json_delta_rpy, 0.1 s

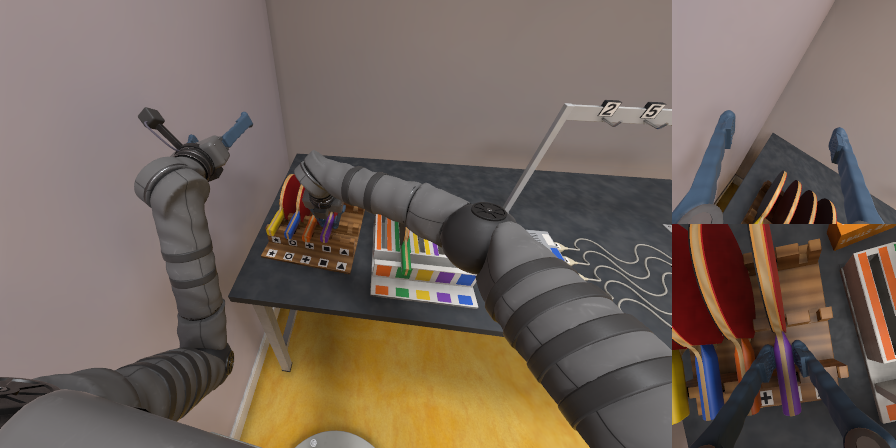R 644 165 886, 37 0 -93, 0 -100 0, 22. L 597 407 1166, 96 28 -8, 30 -89 34, 124. Camera 100 19 1430, 70 16 -70, 23 -97 0

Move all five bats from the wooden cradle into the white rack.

{"right": {"position": {"x": -0.3, "y": -2.0, "z": 20.1}, "grip": 0.00}}
